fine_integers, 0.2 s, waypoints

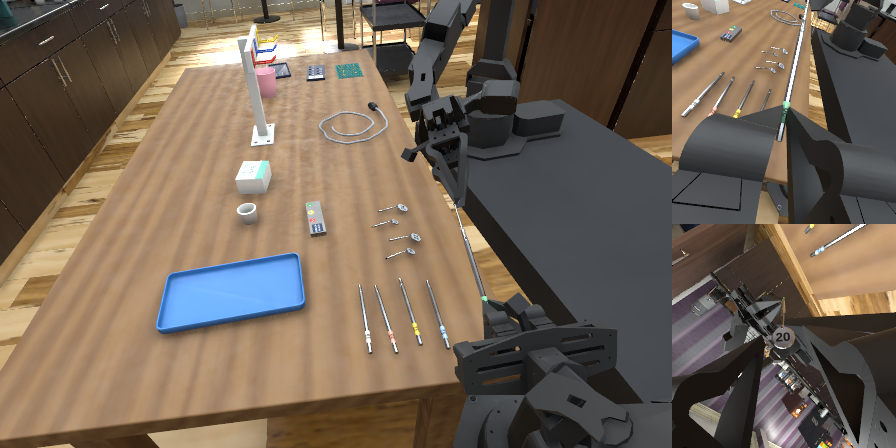R 315 -71 997, 3 87 -49, -36 -44 -82, 37. L 330 67 925, -5 -90 -44, -100 5 2, 5. Camera 537 320 1315, -10 -76 -64, -98 19 -7
31537,-7094,99743,-20442,4042,1954,3744,33021,6671,92458,14936,-15503,9158,482

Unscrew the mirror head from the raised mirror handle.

31537,-7094,99743,-20404,4278,2092,3744,33021,6671,92458,14936,-15503,9158,38
